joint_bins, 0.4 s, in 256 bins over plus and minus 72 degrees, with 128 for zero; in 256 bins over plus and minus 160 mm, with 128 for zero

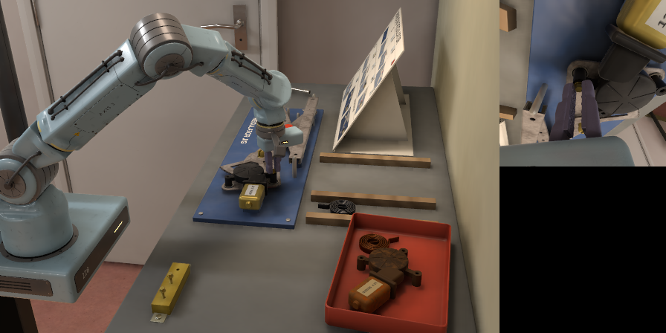R joints -4 47 42 94 -55 63 -82, 535 278 55, 0 0 -100, -82 -58 0, 9. Torso joints 572. Base. Camera 768 -1007 727, -19 87 -46, 98 20 -4

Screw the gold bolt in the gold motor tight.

125 127 124 128 132 127 146 0 128 128 128 128
